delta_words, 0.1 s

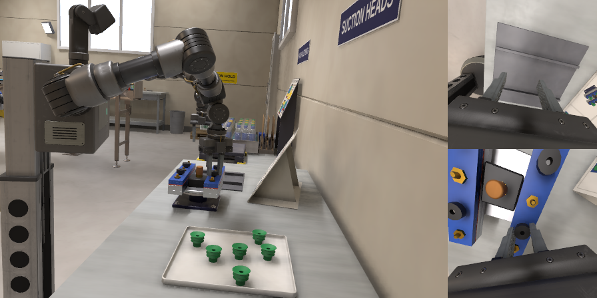R -12 319 1314, 0 100 0, 90 0 45, 29. L -87 284 1797, 0 100 0, 100 0 -9, 61. Base. Camera 450, 1 18 98, 100 -7 0

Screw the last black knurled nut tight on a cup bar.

R right 0 cw 31 close 29 L right 0 tipaway 0 B500500500
